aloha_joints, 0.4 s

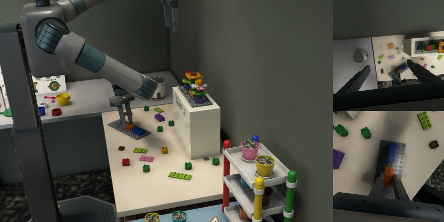R joints 55 9 -104 110 49 -98 -11, 378 4 30, 10 -19 -98, -89 -46 0, 30. L joints 108 20 -92 79 -74 98 -120, 663 81 503, 0 0 -100, 0 -100 0, 128. Torso joints 864. Base. Camera 109 -1808 911, 24 88 -41, 96 -28 -5
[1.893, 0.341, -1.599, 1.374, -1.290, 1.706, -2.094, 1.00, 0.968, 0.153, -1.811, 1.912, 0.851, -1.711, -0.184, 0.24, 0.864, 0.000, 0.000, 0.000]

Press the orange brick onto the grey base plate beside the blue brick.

[1.891, 0.339, -1.600, 1.366, -1.290, 1.707, -2.100, 1.00, 0.955, 0.160, -1.816, 1.886, 0.841, -1.676, -0.206, 0.00, 0.864, 0.000, 0.000, 0.000]
